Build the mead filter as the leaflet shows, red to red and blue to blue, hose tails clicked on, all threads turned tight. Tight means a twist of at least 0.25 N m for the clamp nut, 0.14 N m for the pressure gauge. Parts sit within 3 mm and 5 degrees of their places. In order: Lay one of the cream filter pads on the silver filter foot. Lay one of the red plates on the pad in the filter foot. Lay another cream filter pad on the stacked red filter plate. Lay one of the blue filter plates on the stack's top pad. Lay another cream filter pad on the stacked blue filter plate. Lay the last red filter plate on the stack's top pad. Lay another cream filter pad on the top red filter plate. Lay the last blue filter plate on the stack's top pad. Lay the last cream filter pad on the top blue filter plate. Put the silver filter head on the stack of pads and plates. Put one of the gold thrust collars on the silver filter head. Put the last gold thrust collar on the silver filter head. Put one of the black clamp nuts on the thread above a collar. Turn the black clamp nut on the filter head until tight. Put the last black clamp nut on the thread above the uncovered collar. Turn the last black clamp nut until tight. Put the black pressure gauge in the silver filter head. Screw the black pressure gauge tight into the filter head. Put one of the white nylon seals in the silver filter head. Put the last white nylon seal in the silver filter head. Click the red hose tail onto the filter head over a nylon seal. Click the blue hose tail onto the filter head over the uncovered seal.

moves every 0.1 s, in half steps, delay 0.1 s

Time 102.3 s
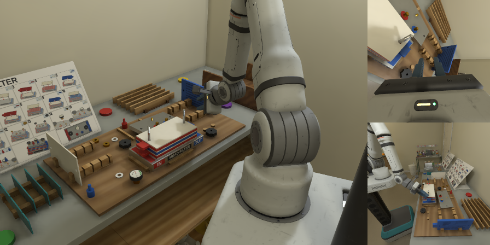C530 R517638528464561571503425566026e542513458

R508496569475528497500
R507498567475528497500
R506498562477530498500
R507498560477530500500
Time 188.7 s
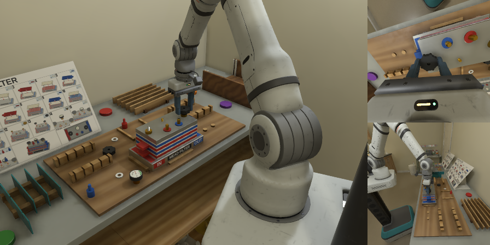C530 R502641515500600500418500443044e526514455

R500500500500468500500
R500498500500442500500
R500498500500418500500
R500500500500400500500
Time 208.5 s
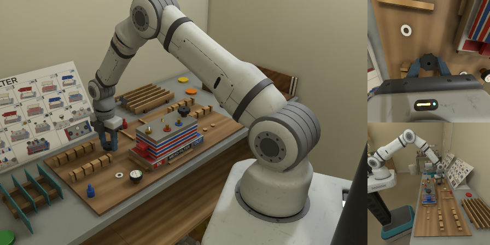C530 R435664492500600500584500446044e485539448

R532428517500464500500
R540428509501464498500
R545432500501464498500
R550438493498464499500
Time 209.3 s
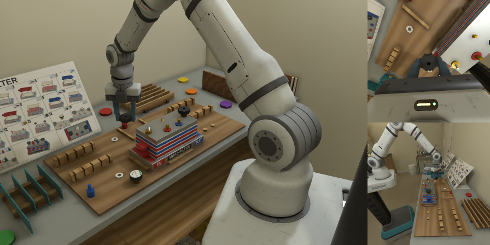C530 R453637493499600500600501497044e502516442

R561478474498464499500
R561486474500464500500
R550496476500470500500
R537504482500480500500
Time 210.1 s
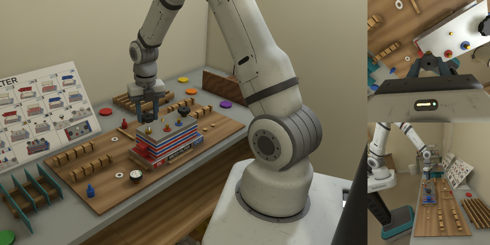C530 R472633485500600500594500535044e512505436

R500502500500422500500
R501502498500404500500
R500502500500396500500
R500500500500394500500
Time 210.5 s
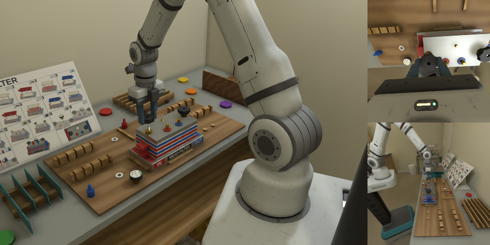C530 R472633485500600500562500579044e512506436

R500500500500394500500
R500502500500394500500
R500502500500394500500
R500502500500394500500
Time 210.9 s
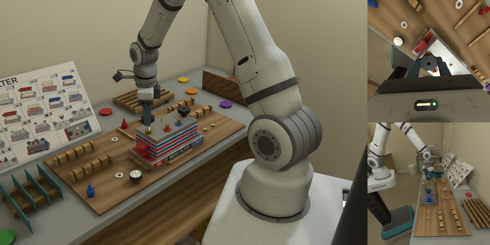C530 R472634485500600500487500599044e512506436

R500500500500394500500
R500500500500394500500
R500498500500394500500
R500498500500394500500
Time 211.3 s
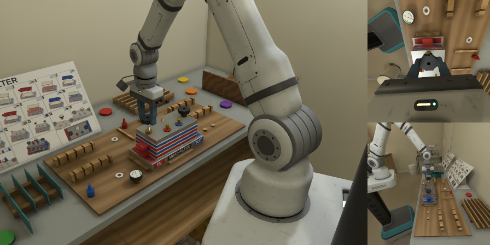C530 R472634485500600500420500561044e512506436

R500500500500394500500
R500500500500396500500
R500500500500412500500
R500500500500432500500
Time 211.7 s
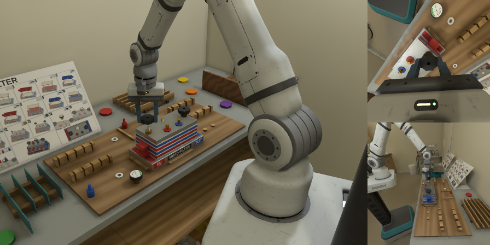C530 R471634485500600500401500486044e512506436

R500502500500460500500
R500502500
hold
hold
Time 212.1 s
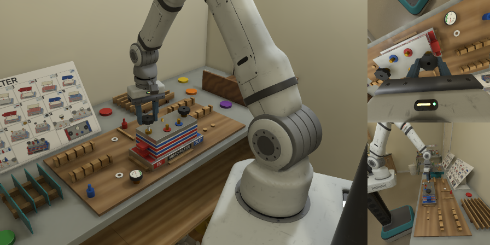C530 R471634485500600500411500455044e512506437

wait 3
R503504499
R503506499
R503512499
R503514499
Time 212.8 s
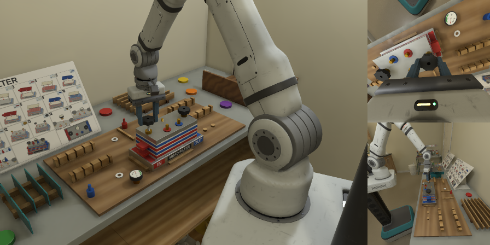C530 R472635485500600500410500455044e512506437

R502512501
R500508500
hold
hold
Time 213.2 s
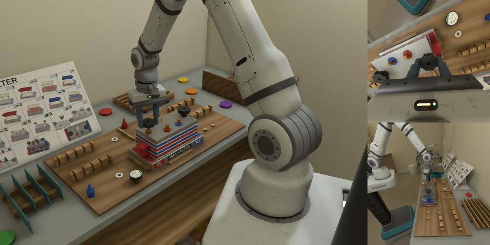C530 R472638485500600500410500455044e511507438

hold
R500500500
R500502500
R500508500
R502512501
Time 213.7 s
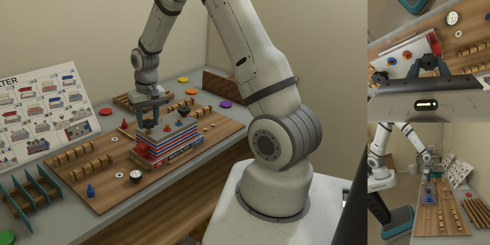C530 R472638485500600500410500455044e510508438

R502510501
R499504502500504500500
R501502503500526500500
R501502503500554500500
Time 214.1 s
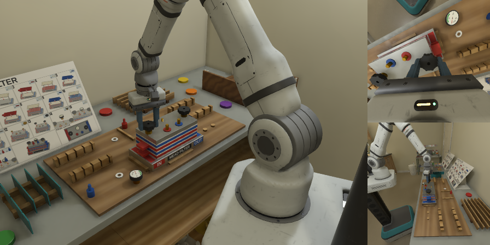C530 R472640485500600500409500458044e510508439

R501502503500582500500
R501502503500602500500
R501502503500610500500
R502502501500612500500
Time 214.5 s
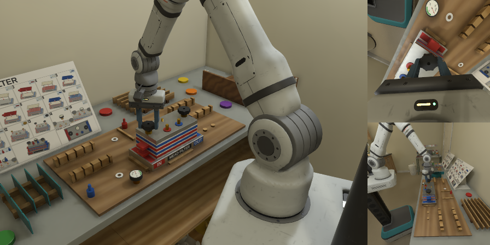C530 R472640485500600500402500520044e510508439

R502502501500612500500
R502502501501612498500
R502502501501612498500
R502502501500610500500
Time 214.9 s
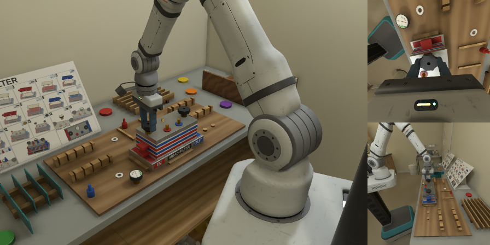C530 R472640485500600500448500586044e510508439

R502502501500610500500
R502502501500612500500
R502502501500612500500
R502502501500610500500
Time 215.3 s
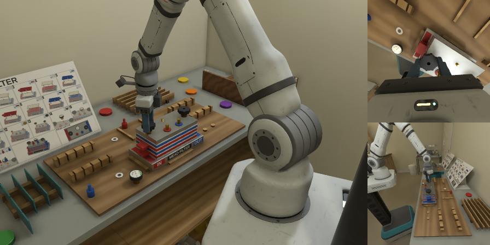C530 R472640485500600500528500596044e510508439

R502502501500610500500
R502502501500612500500
R500502500500612500500
R500502500500612500500
